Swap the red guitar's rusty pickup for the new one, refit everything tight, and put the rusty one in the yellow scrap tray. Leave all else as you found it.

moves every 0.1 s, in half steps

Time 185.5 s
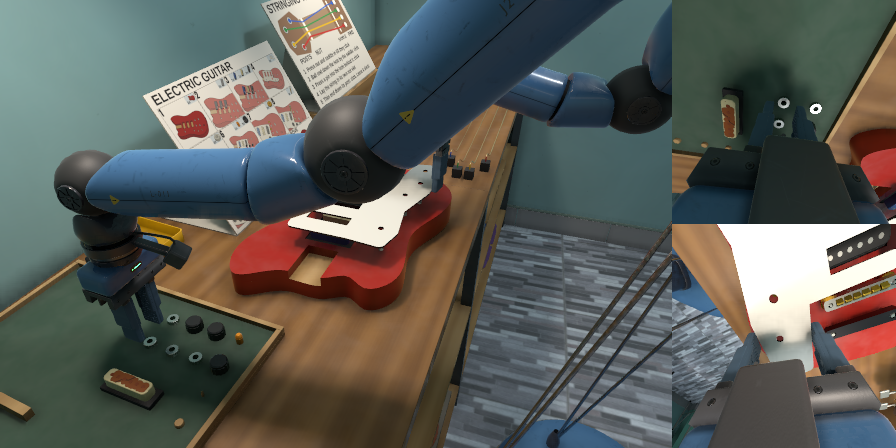C533 R528604450500600500418500557069e603558424 L422616374500600500539500592027e498541354

R502518499
R502520499
R500518500
R500518500
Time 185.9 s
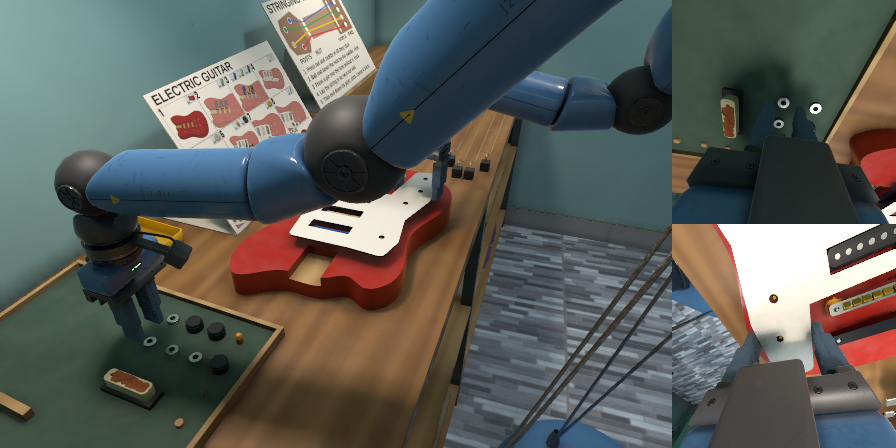C533 R528608450500600500418500557069e604558424 L422616374500600500539500592027e498541354

R500518500
R500518500
R500516500
R500514500
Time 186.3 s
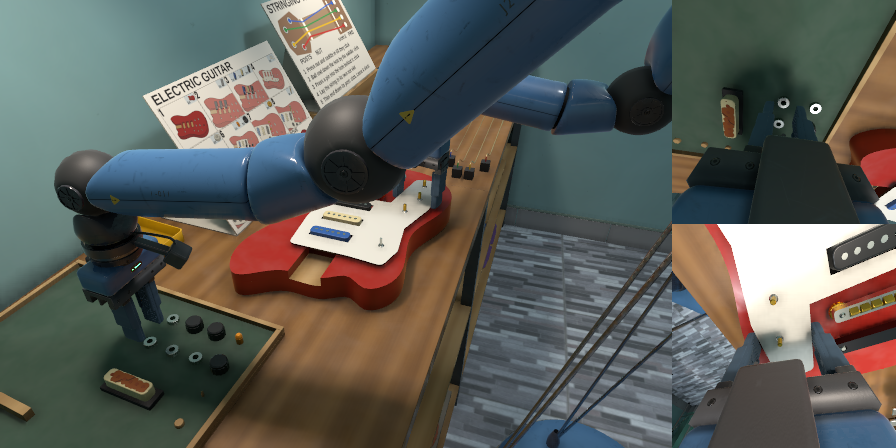C533 R528613450500600500418500557069e604558424 L422616374500600500539500592027e498541354

R500508500
R500502500
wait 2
R500502500500500500514
R500502500500500500509
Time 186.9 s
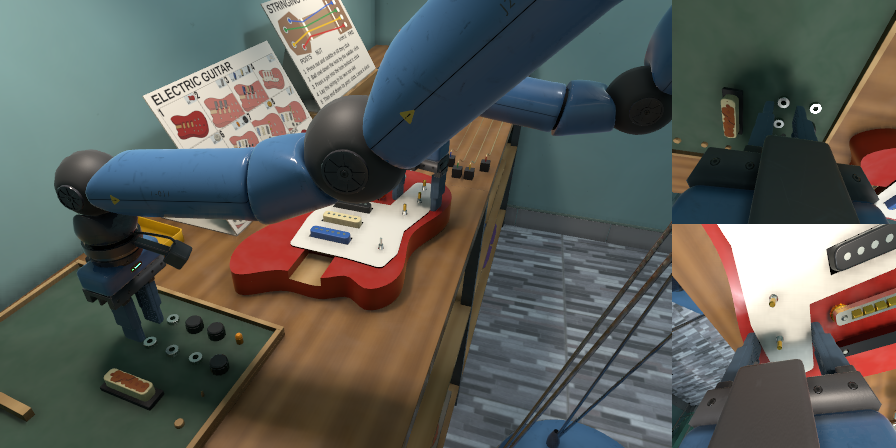C533 R528614450500600500418500557069e604558424 L422616374500600500539500592027e498541354

hold
hold
hold
hold
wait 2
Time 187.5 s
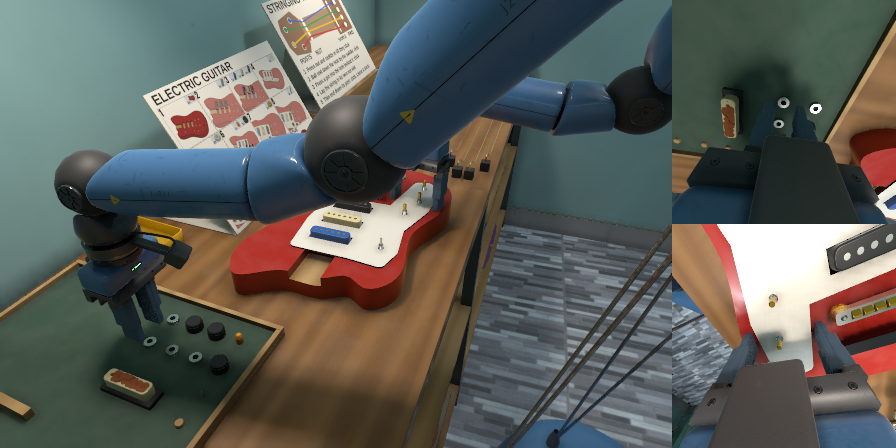C533 R528614450500600500418500557078e603558424 L422616374500600500539500592027e498541354

L500518500
L499536498
L499536498
L500526500
